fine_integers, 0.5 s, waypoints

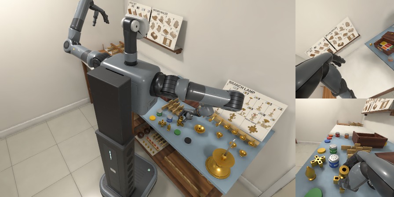R 348 -245 50, -40 30 -86, 60 80 0, 22, tips 17 26 124, 25 63 126, 6 65 125, -13 41 66. L 399 548 586, 1 0 -100, -98 20 -1, 96, tips 17 13 122, 29 -106 123, 6 -107 125, -18 -107 121. Base. Camera -556 -464 966, 67 39 -63, 54 -84 5
34820,-24473,4956,-8295,-24984,-2226,2178,1655,2553,12402,2490,6274,12576,560,6488,12468,-1314,4059,6644,39912,54837,58604,-19872,24295,-72,9600,1687,1267,12195,2906,-10601,12348,560,-10693,12459,-1799,-10701,12100,0,0,0

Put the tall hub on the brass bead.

34780,-24527,4970,-8314,-25071,-2227,308,1895,4941,11699,2391,5014,12140,560,5356,12108,-1314,4058,6394,39825,54849,58577,-19862,24277,-128,9600,1685,1264,12196,2906,-10598,12349,560,-10690,12459,-1799,-10703,12099,2,-1,1
